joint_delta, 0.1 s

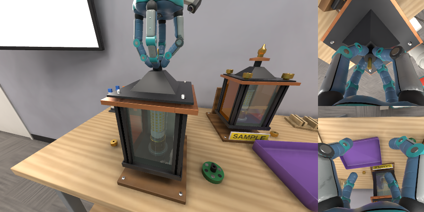R joints 71 97 -40 139 118 -97 23, 275 -327 1096, 1 -1 -100, 76 65 0, 78, tips 0 -46 123, 45 0 123, 0 46 123, -46 0 123. L joints 97 38 -68 103 -80 96 -7, 400 61 1067, 3 1 -100, -6 -100 -2, 12, tips 0 12 122, 14 0 122, 0 -14 122, -12 0 122. Torso joints 446. Base. Head 10 24. Camera 168 16 1073, 90 16 -41, 18 -98 0

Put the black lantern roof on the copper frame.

R500501500500500500500499t500501500i500500500m500501500r500500500 L495499497503494496502488t501471476i460497461m502542457r536496469 B500500500 E500500
